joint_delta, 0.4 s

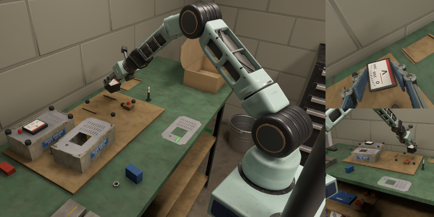R joints 7 52 -1 78 69 4 110, 825 -103 129, 74 -6 -67, -8 -100 0, 58. Torso joints 398. Base. Camera -85 584 691, 55 -64 -53, -74 -67 5

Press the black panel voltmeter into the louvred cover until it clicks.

R390410533629619253557491 B500500500
